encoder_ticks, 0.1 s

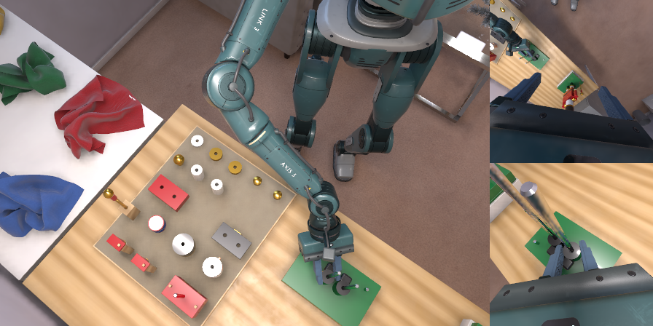R joints 68 24 -109 75 22 -34 -101, 607 -87 835, 67 22 -71, 31 -95 0, 31. L joints 138 24 -126 65 -47 99 -150, 513 205 1315, 0 0 -100, 0 100 0, 110. Torso joints 479. Base. Camera 685 -266 1767, -34 -4 -94, -10 99 0
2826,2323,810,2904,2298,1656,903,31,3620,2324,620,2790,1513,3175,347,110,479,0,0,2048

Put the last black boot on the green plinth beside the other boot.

2823,2322,811,2901,2294,1658,904,41,3620,2324,620,2790,1513,3175,347,110,479,0,0,2048
